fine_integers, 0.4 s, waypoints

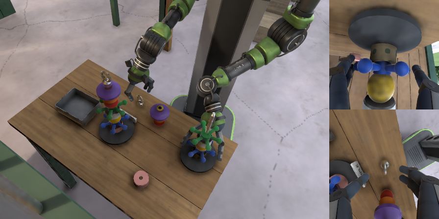R 335 -291 82, 0 0 -100, -86 51 0, 66, tips 0 -42 145, 12 41 147, -12 41 147. L 500 13 65, 82 -12 -56, 14 99 0, 126, tips 0 73 146, 12 -72 147, -12 -72 147. Base. Camera 945 -41 880, -57 -13 -81, -29 96 5
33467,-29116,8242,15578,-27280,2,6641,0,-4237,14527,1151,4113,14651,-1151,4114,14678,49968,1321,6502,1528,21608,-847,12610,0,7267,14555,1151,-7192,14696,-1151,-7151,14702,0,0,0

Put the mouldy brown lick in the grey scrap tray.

33479,-29071,8315,15588,-27281,59,10821,0,-6337,14527,1151,6213,14651,-1152,6214,14678,49959,1295,6531,1672,21609,-924,10126,0,6019,14655,1152,-6085,14784,-1151,-6152,14799,3,2,-1
